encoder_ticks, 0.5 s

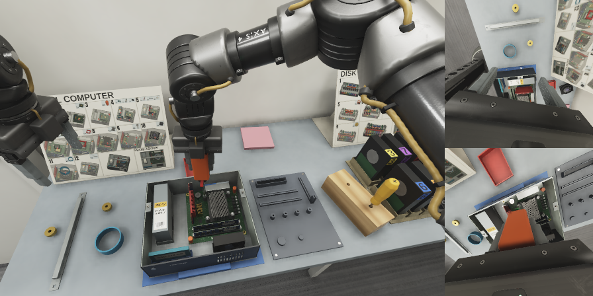R joints 112 -8 -115 89 -62 22 11, 491 34 197, 0 0 -100, -6 -100 0, 42. L joints 135 44 -122 125 -73 26 -117, 428 311 307, 0 0 -100, 97 -23 0, 87. Torso joints 778. Base. Head -3 47. Camera 128 -4 648, 68 -4 -73, -5 -100 0
3325,1962,735,3062,1346,2304,2170,42,3581,2550,663,3472,1212,2343,714,87,778,0,0,2048,2014,2582

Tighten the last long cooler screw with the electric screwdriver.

3318,1961,730,3059,1349,2302,2168,32,3580,2549,662,3468,1212,2344,710,87,778,0,0,2048,2016,2583
